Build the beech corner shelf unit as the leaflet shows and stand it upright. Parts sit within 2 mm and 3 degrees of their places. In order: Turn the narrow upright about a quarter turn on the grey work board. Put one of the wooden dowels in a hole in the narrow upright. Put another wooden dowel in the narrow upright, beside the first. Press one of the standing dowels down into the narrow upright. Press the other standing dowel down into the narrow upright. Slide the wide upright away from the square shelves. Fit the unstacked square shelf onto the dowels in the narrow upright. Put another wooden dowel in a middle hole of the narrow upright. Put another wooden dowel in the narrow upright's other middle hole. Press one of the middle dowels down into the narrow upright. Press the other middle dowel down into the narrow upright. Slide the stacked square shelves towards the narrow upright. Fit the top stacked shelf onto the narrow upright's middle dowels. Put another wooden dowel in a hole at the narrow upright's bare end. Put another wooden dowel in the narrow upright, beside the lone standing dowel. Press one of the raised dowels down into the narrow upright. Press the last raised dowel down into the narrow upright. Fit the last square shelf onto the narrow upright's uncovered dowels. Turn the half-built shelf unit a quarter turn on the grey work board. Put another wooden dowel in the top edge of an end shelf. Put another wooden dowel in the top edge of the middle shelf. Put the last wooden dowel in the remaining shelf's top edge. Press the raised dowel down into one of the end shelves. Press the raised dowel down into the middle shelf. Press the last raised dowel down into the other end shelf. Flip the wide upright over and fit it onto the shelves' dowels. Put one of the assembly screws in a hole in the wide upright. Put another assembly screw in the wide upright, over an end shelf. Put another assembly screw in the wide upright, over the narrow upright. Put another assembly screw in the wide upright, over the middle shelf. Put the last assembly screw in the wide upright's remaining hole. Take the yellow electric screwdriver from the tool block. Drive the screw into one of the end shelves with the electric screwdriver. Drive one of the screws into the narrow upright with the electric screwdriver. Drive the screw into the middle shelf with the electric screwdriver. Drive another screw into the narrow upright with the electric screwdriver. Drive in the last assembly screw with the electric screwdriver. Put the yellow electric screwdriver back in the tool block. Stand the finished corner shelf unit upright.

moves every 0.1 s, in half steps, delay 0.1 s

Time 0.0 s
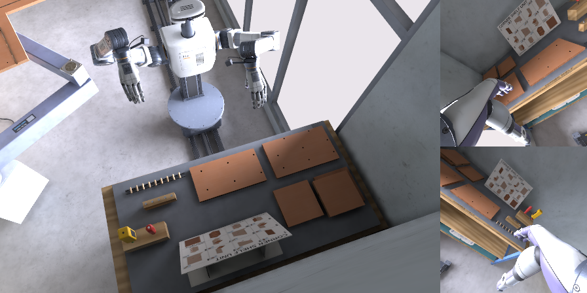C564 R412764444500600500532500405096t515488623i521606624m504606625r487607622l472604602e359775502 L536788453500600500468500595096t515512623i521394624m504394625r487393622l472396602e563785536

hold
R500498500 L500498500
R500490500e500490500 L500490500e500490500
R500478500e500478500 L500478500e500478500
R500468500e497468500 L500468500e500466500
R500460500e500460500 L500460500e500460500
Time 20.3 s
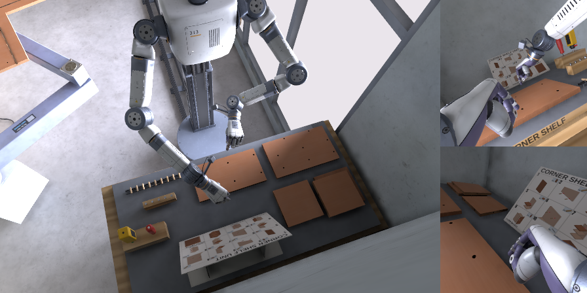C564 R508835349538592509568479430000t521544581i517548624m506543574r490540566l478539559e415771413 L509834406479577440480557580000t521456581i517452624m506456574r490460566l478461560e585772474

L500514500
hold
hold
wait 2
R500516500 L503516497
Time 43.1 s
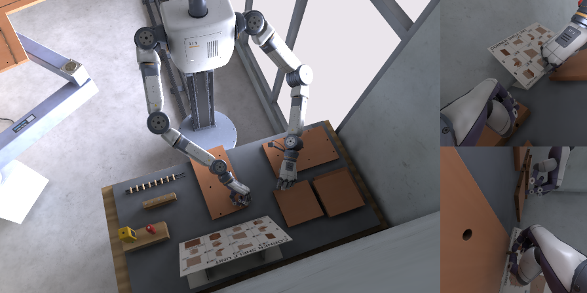C564 R525839335503561421600493498001t517534606i519556608m506544568r491541561l479540555e435774408 L569836357481583448513555583000t521456581i518453624m506457574r490460566l478461560e594784479

Rt500497500m500500504l500500502
Ri499504500m500499505r499500503l500500503
Rt500501499
R501494504m500500502r500500502l500500502e497490494
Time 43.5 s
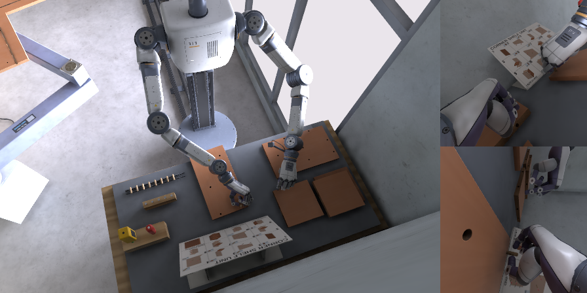C564 R525839335503561421600493498008t517530607i518563608m506543573r490540563l479540557e435774408 L569836357481583448513555583000t521456581i518453624m506457574r490460566l478461560e594784479

R500484511r500500502
R500462520
R497442531l500499501
R488442534500508492500r500500501
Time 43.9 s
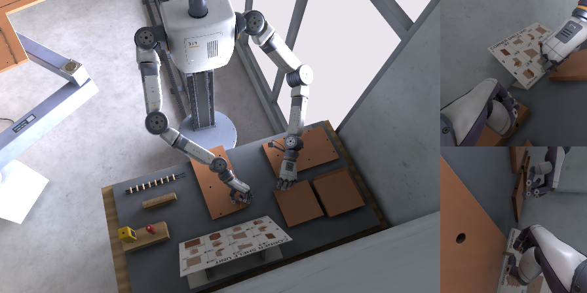C564 R525834338503561421600493498008t517531607i518563608m506544574r490540565l479540559e430769405 L569836357481583448513555583000t521456581i518453624m506457574r490460566l478461560e594784479

R470466529502522476500
R447490526503538458500e436574540 L486500494
R426498527505554442500e431598564 L463500485
R413500531505564431500e436604581 L445498478
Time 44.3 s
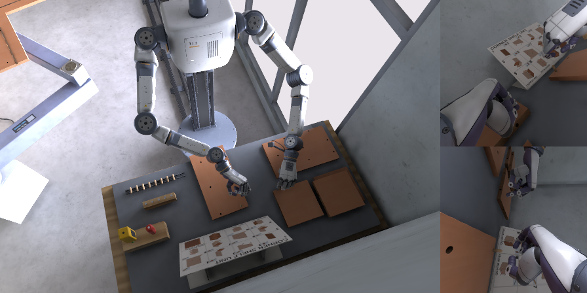C564 R518827345501562422594473479008t517531607i518563608m506544574r490540566l478539559e417780411 L567836356481583448513555583000t521456581i518453624m506457574r490460566l478461560e594782476

R406500532505568428500e451598587 L442500478
R408500534505568428500e466582583 L444500479
R410500534504568429500e478568577 L448502481
R412502535504568429500e490560573 L447500479
